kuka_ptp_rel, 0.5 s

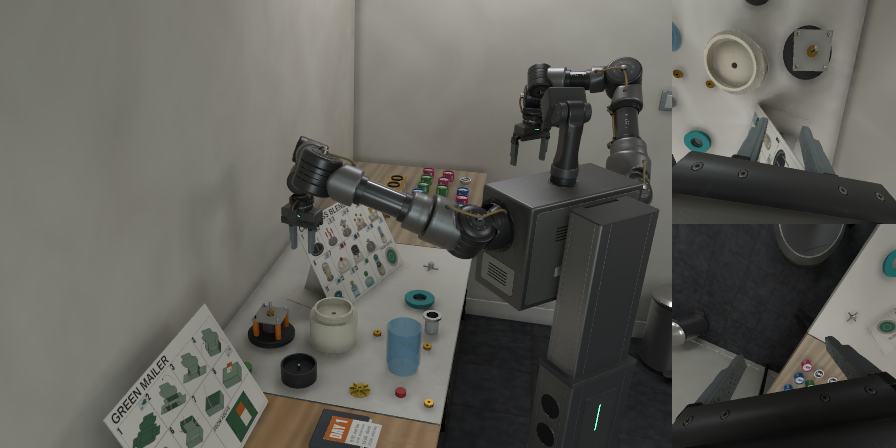R joints 141 32 -132 97 -76 40 144, 517 -326 382, 0 0 -100, 0 100 0, 110. L joints 125 53 -130 90 -79 20 67, 514 490 245, 0 0 -100, 81 58 0, 44. Torso joints 745. Base. Camera -1043 1169 1092, 81 -41 -42, -45 -89 0

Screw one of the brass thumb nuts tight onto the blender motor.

R: PTP_REL {A1 0.08, A2 -0.22, A3 0.10, A4 -0.03, A5 -0.09, A6 0.14, A7 0.13}
L: PTP_REL {A1 2.58, A2 -3.27, A3 1.99, A4 15.59, A5 3.75, A6 0.34, A7 10.73}
